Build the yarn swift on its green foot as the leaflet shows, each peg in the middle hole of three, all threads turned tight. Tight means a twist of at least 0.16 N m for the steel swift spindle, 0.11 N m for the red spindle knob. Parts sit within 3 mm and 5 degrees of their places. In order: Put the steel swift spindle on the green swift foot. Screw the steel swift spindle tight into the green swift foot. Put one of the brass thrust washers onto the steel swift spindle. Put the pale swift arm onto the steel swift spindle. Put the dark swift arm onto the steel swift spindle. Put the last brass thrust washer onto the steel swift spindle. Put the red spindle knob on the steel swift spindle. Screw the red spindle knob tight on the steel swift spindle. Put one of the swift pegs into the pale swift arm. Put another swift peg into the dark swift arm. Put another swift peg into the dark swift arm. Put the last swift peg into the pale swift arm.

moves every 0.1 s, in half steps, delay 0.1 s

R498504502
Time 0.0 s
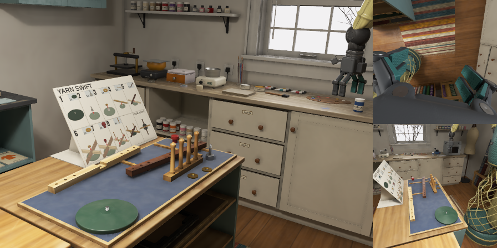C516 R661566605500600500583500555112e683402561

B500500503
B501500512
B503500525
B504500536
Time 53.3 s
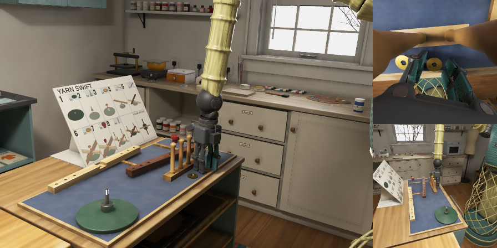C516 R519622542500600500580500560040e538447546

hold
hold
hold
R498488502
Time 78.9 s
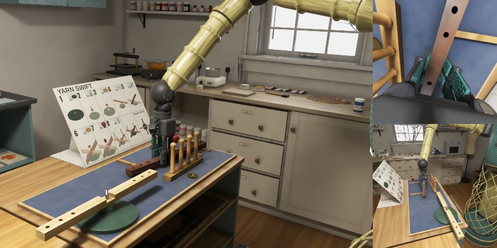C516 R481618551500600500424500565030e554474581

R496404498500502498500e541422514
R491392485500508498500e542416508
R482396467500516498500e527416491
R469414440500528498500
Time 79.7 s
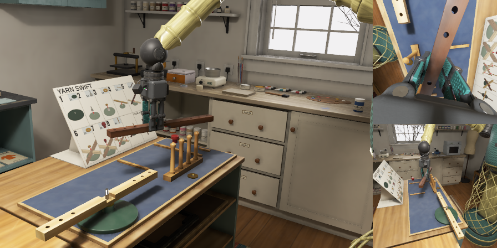C516 R472583533501600500447500585030e554450571

R450502395500550500500
R450510395500550500500
R452516397498550500500e453490409
R452522397498550500500e455498407
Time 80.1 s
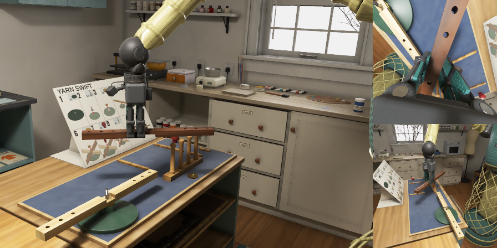C516 R461582509501600500484500599030e540448550

R453528401500550502500e456502399
R457530403500550502500
R461530408498548502500
R470532420498542502500
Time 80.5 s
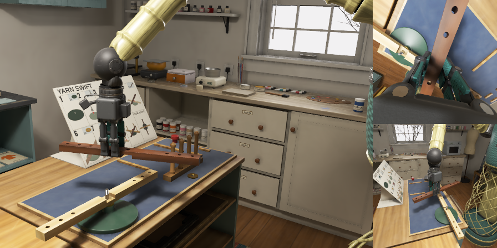C516 R449589484502600500524499597030e529451531

R476532437498536502500e461542402
R479532453498526502500e470540422
R482532465500516500500e477536439
R489522481e485524453
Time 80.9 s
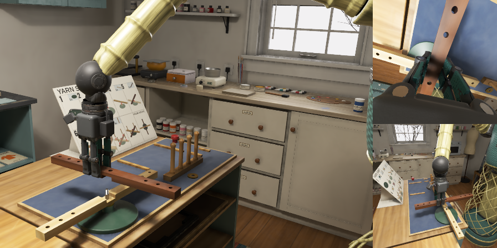C516 R443595468501600499550500586030e523458515

hold
hold
hold
R502502504498500500500
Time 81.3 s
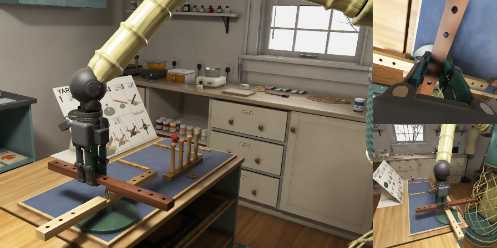C516 R441598466501600500553500585030e521460513

hold
hold
hold
hold
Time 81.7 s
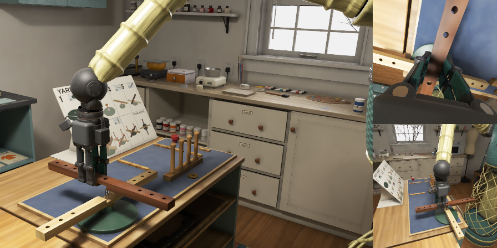C516 R441598465501600499553500585030e521460513

hold
R502500502
hold
hold
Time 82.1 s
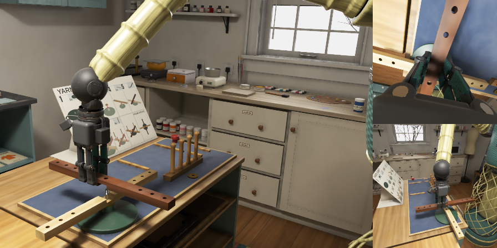C516 R441598466501600499553500585030e522460513

R502500504
R502502504
R502506502500502500500
R502510502
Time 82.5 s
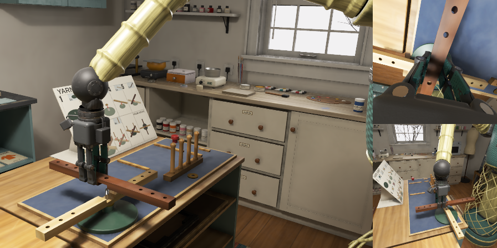C516 R442598466501600499553500585030e522460513

R500512502
R500512502
R502510502
R502510502
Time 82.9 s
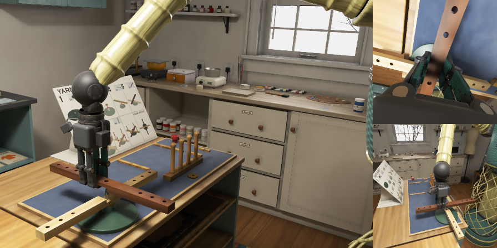C516 R442600466501600499553500585030e521461513

R500512502
R500512502
R502512502
R502512502
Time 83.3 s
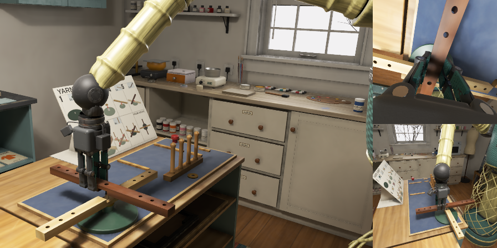C516 R442602466501600499553500585030e521463512

R502512502
R500512502
R500512502
R500510504
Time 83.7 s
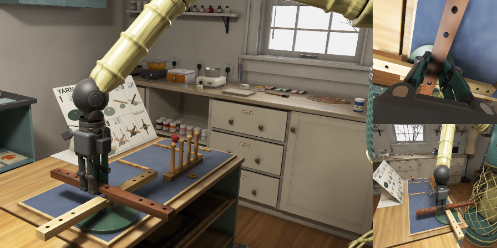C516 R442605466501600499553500585030e520465512

R500510504
R502510502
R502512502
R500512502
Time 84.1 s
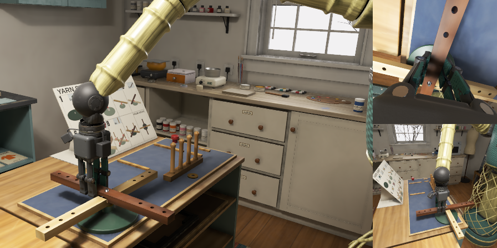C516 R442607466501600499553500585030e520466511

R502500502
hold
hold
hold
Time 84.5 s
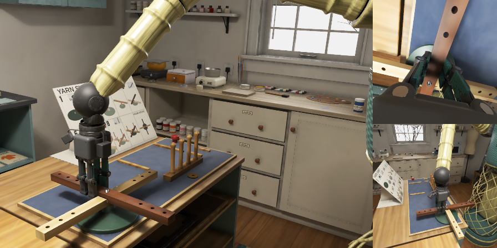C516 R442607466501600499553500585030e520466511

hold
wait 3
R498502504
R500506504
R502508502
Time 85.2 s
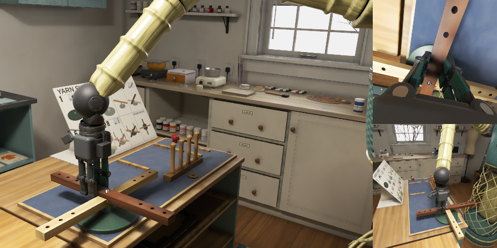C516 R442607466501600499553500585030e520466511

R502512502
R500502502
R500496502
hold
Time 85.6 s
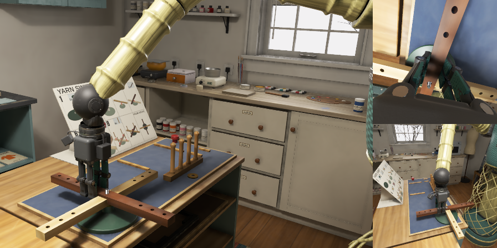C516 R442608466501600499553500585030e519467511

hold
hold
hold
hold
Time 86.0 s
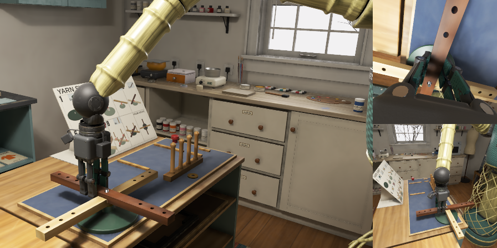C516 R442607466501600499553500585030e520466511

hold
R502502504
R502504504
R502508504
R502510502
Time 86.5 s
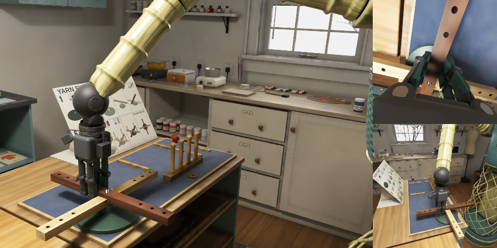C516 R442608466501600499553500585030e520466511

R502510502
R500510502
R500508502
hold
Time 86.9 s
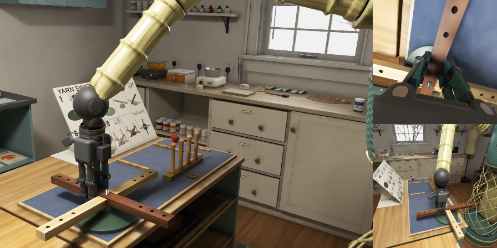C516 R442609466501600499553500585030e519468511

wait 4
R500502502
hold
hold
R502502502500500500510
hold
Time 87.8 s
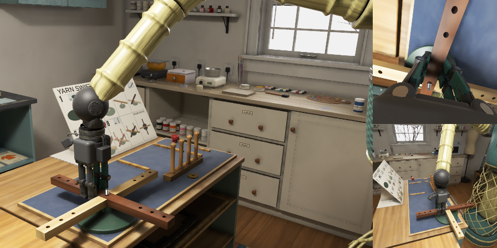C516 R442610466501600499553500585030e519468510

hold
hold
hold
hold
R500484502
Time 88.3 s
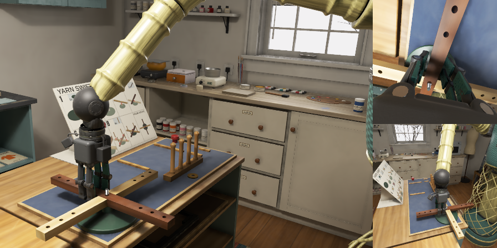C516 R442610466501600499553500585040e519468510

R504462506500498500500
R523438525500492500500
R545424547500488500503e527424524
R567426564500482500500e536418540
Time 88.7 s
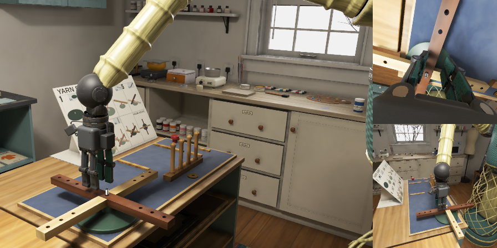C516 R445600469500600500550500587040e521460513

R580440577500478498500
R586452583500474498500
R587460585500474498500
R591468587500474498500e549444555
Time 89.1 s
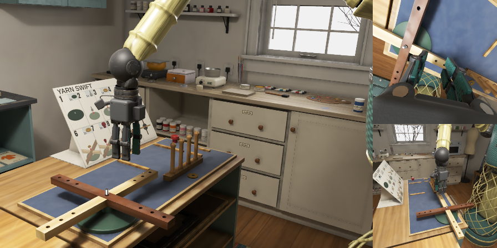C516 R463586485500600500534500594043e533442528

R593474589500474498500e551452557
R595480591500472498500e551456551
R593488591500472498500e551462547
R593496589500472498500e550468545
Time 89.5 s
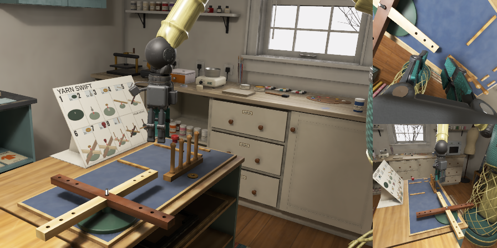C516 R481581501500600500517500599043e547430546

R593506589500474498500e548476541
R591524589500474498500e538486534
R584544583502476498500e521500525
R561570561502482498500e484518499
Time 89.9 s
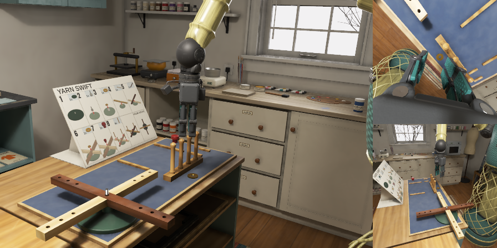C516 R501582520500600499496501600043e561426561

R536596538500488498500
R513610517
R494610500e417552439
R486588491e435540444
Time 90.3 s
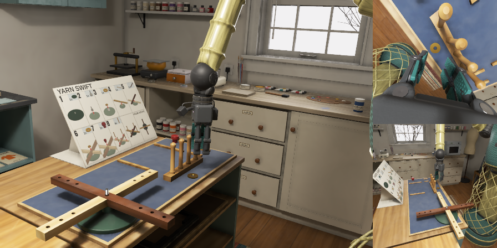C516 R513603531500600499487501599043e555436563

R483562487e458520456
R488532491e480500469
R496510502e493484476
R503504510e497478480
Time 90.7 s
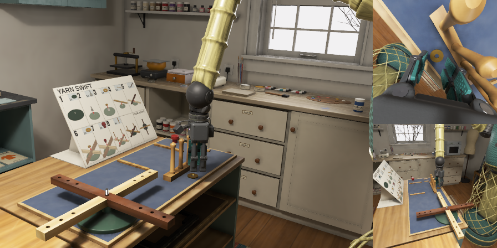C516 R510614528501600500487500599043e545447558

Re497480480
hold
hold
hold
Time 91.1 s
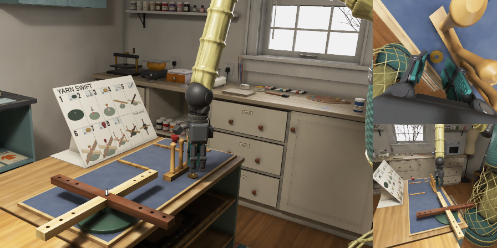C516 R511614528501600500487500599043e546445558

hold
hold
hold
hold
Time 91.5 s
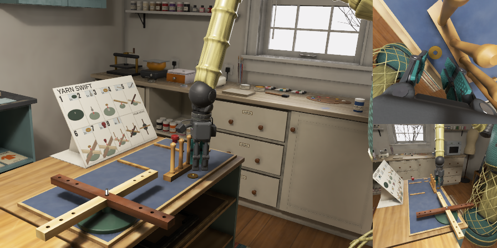C516 R513614530500600499487501599043e546445558

hold
hold
hold
hold
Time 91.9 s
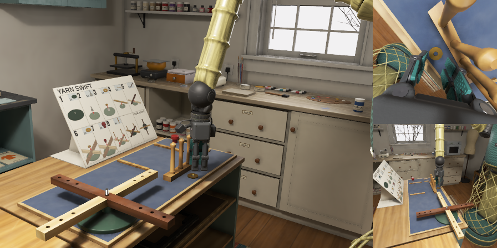C516 R512614529500600500487500599043e545446557

R498504504
R496504504
hold
hold
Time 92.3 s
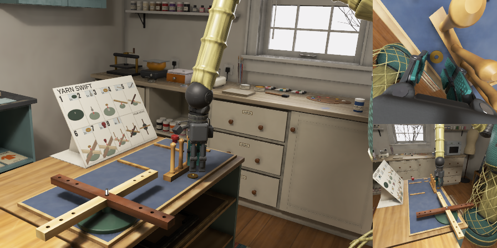C516 R510614528501600500487500599043e545446557

hold
hold
hold
R500504506
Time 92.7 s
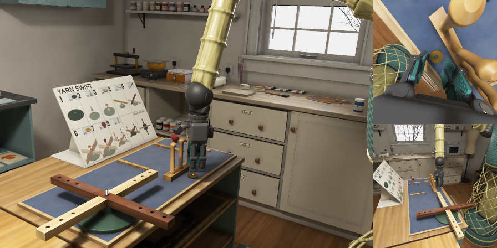C516 R510614528501600500487500599043e545446558

hold
hold
hold
hold
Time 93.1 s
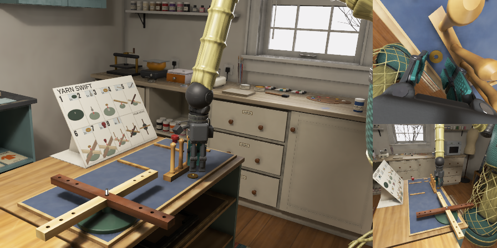C516 R510614528500600500487500599043e546446558

hold
R500502504
R502502504
hold
